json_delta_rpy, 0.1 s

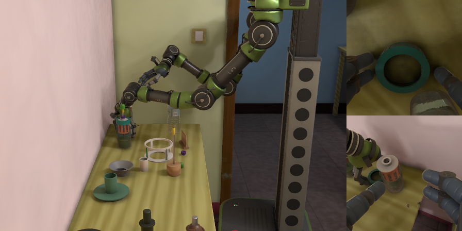R 648 -86 225, 69 46 -56, 55 -83 0, 46, tips 0 -32 145, 12 31 146, -12 31 146. L 717 97 20, -1 0 -100, 84 -54 -1, 76, tips 0 47 146, 12 -46 147, -12 -46 146. Camera 205 2053 823, 13 -93 -33, -99 -14 0

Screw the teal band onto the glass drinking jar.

{"right": {"grip": 0.37}, "left": {"grip": 0.52}}
